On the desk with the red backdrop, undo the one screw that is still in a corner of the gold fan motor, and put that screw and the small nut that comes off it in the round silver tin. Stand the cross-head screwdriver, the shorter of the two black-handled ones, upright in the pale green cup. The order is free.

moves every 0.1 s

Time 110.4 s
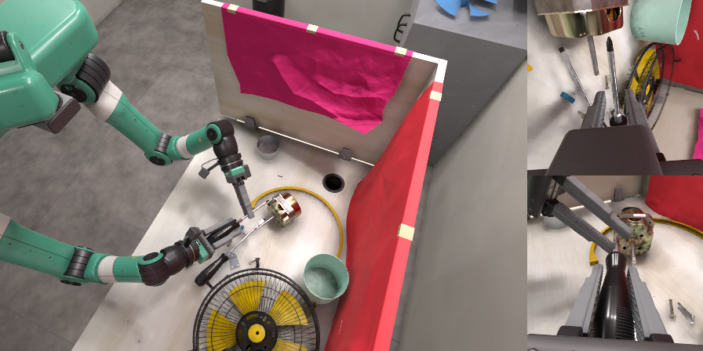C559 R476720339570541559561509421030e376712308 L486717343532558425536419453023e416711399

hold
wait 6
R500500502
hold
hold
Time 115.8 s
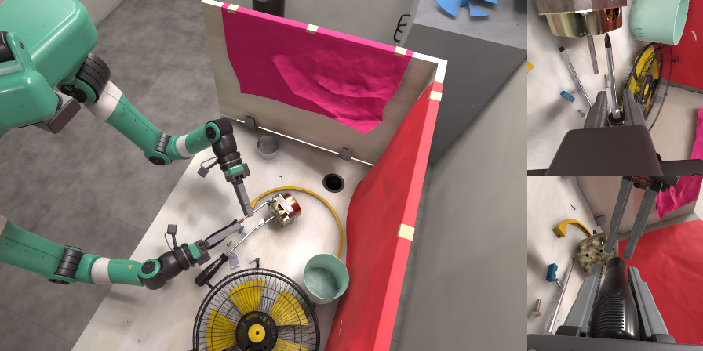C559 R478717337584505554525408469032e366715310 L486716344532557425536419454020e416711399

R500501501501500501500 L515487536506498502500
R500502501504501503500 L532496544509497503500
R500504502506501505500 L546502550512495503500
R500506502509501507500 L551506551513495503500
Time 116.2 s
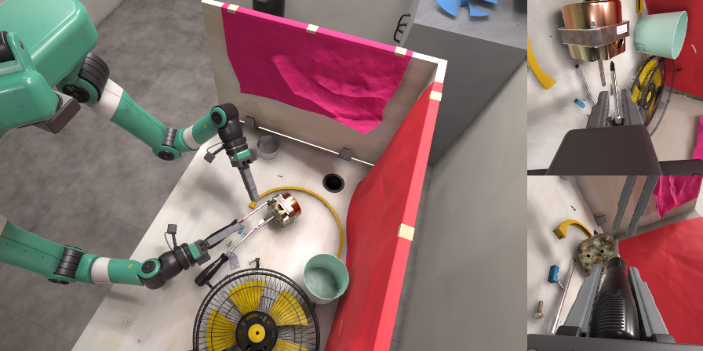C559 R478717338584505553526409467032e365715310 L492713356533563430539423449016e424708402

R500508503510500508500 L551508548513495503500
R500509503511500508500 L544512535511495503500
R500510503512500509500 L533517515
R500509503512500509500 L523521498
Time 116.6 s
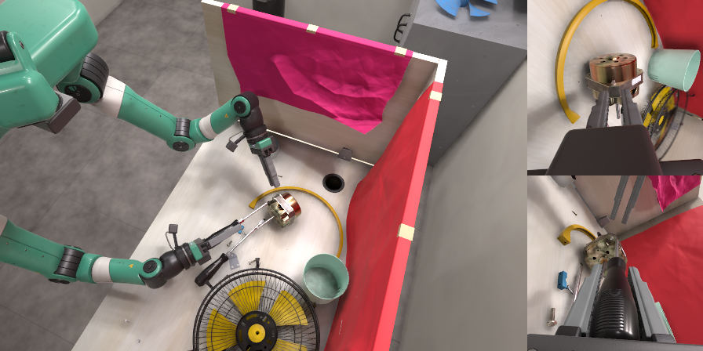C559 R478720338584506554533416457032e366715310 L506716368533572439544431443016e434701405

R499509503512500509500 L515524486502499500500
R500508503510500508500 L510520485
R501506503509500506500 L506514488
R503504503506500505500 L502508493
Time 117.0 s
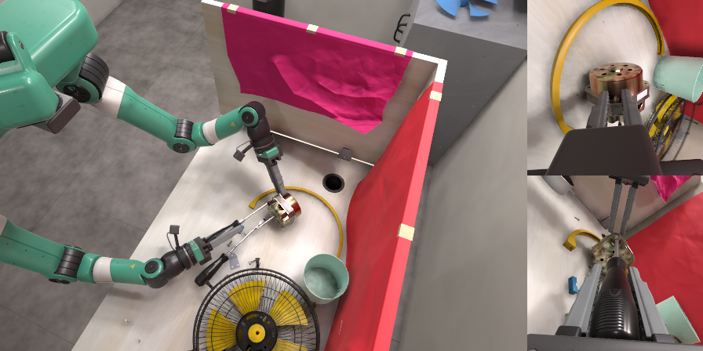C559 R478722339584507554540425448032e366715310 L510722365534573440544432442016e435700403

R503502503504500503500
R503500503502500502500 L500501498500500500484
R503500502
R502500501501500501500
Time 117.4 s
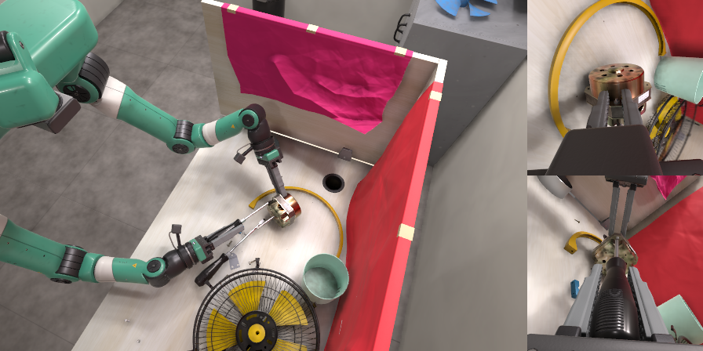C559 R479723340583508555542428445032e367715310 L510723364534573441544432442016e434701403

L499500499
hold
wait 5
R498500500
hold
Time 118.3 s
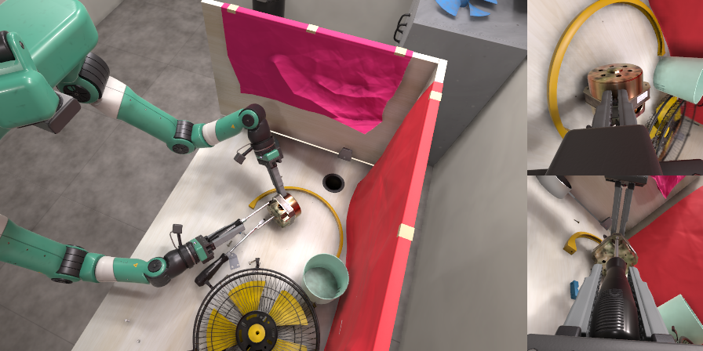C559 R480723340583508555543428445032e367714310 L510722364534573440544432442007e434701402

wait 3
R500500499
R500500500
R501499500
R502499501
R502499501
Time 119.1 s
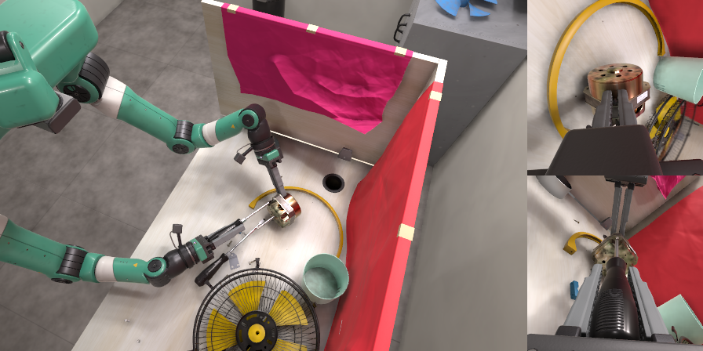C559 R480723340583508555543428445032e367714310 L510722364534573440544432442007e434701402

hold
R501500500
R500500500
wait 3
R500500501
R501500501 L498501499
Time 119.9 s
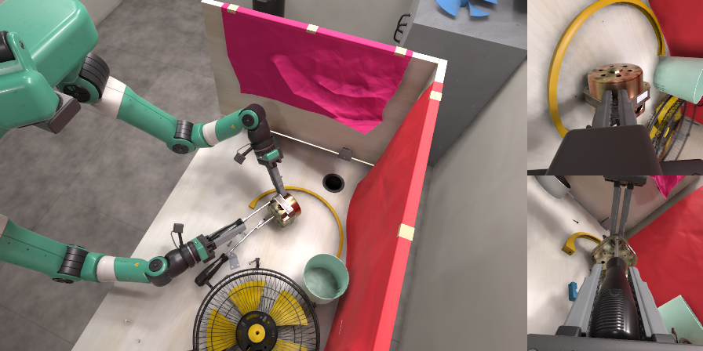C559 R480723341583508555543428445032e368714310 L510722364534573440544432442007e434701402

R502500503
R503500504 L497501498
R505500505 L496501498
R505500505 L495501497
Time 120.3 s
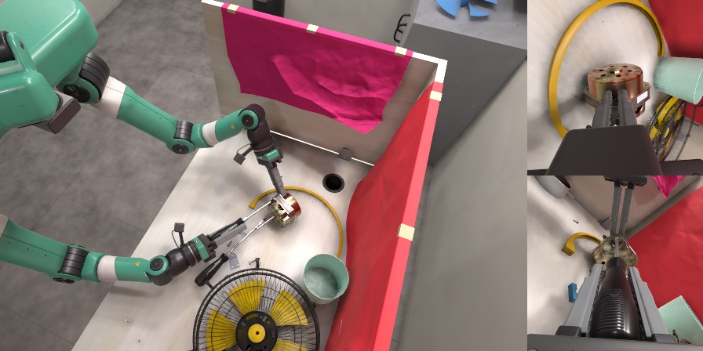C559 R481723341583508555543428445032e368714310 L510722364535573441544432442007e434701402

R506499505 L494501496
hold
hold
hold
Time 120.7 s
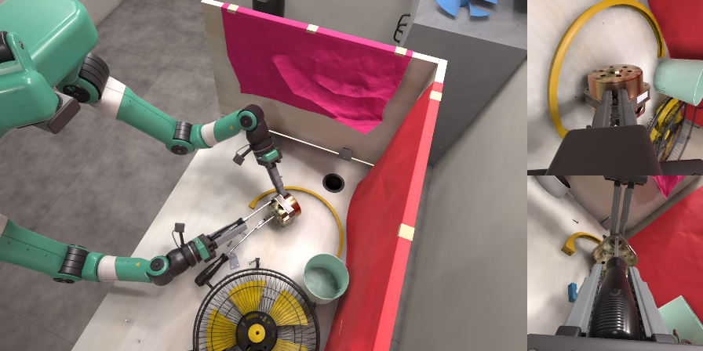C559 R481723341583508555543428445032e369714310 L510722364536573442544432442007e433701402

R506499506 L493501495
R507499506499500499500
R507499506495500496500
R507498506491500493500
R507498506486500489500 L493501495499503502500
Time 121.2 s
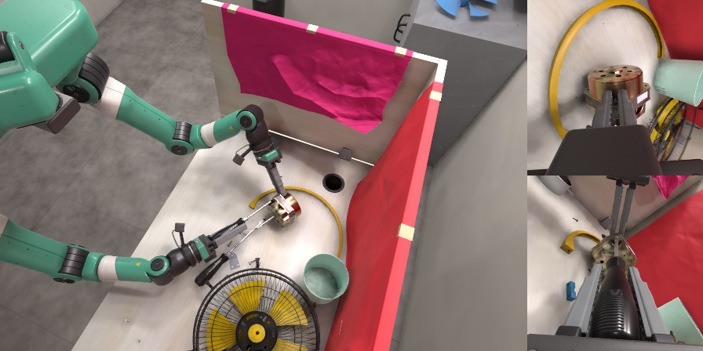C559 R481723341584507554541426447032e369714310 L510722364537573442544432442007e433701402

R506498506483500487500
R506498505480500485500
R507498505479500484500
R507498505479500484500
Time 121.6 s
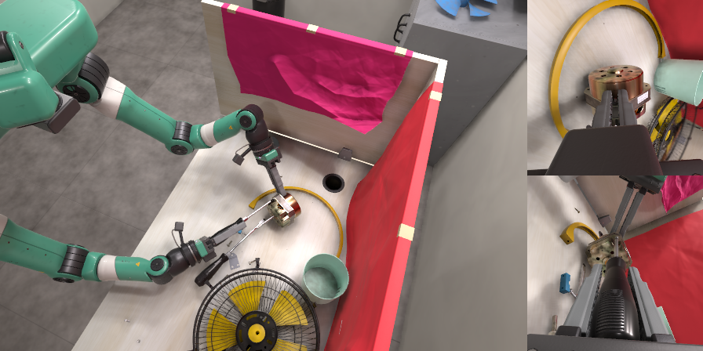C559 R481723341585505553528411463032e368714310 L510722364537573442544432442007e433701402

R507497505479500484500
R507497504478500484500
R507497504479500484500
R507497504484500488500
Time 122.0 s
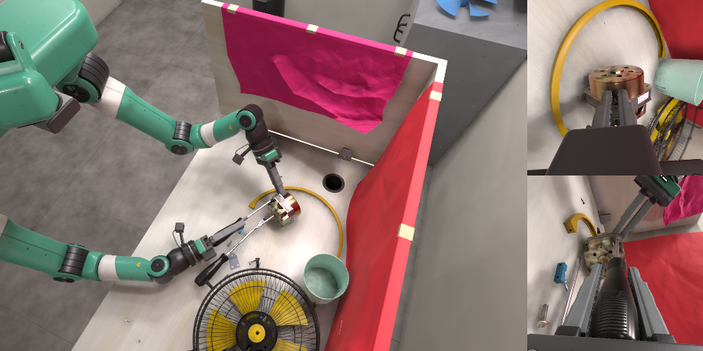C559 R481723341585503553514403482033e369714310 L510722364536573442544432442007e433701402

hold
hold
R507497504497501497500
hold
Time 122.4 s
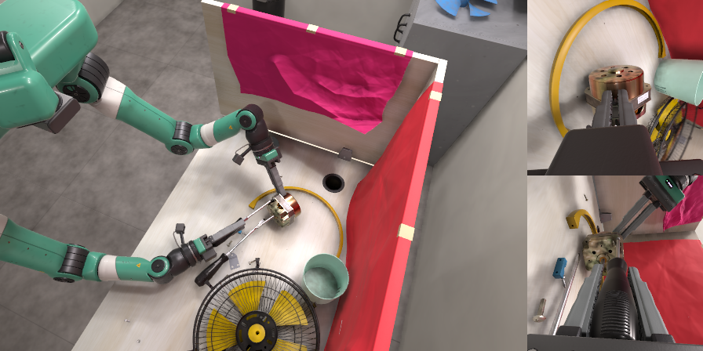C559 R481723341585502553510401488032e369714310 L510722364536573442544432442007e433701402

hold
hold
R506497504498500498500 L494501493495503499500
R507497504497500498500 L494501493491503496500
R507496504497500497500 L494501493487503493500
